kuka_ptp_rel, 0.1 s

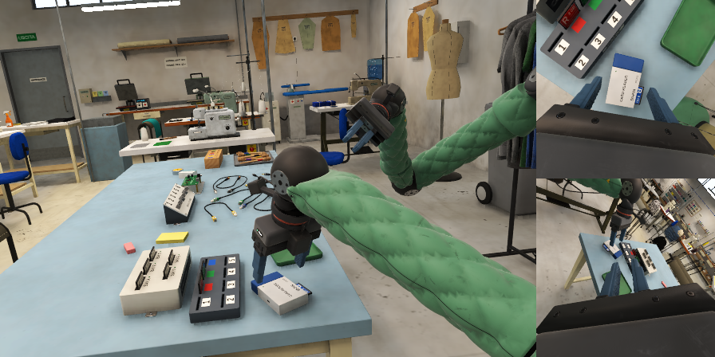R joints 39 37 -30 136 -127 64 -38, 665 -53 245, 58 73 -35, 64 -15 75, 20. L joints 53 39 -44 101 -111 90 -12, 846 189 69, 22 -34 -92, -84 -54 0, 80. Torso joints 596. Camera 818 817 404, 5 -97 -26, -100 -3 -8

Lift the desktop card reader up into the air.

; hold
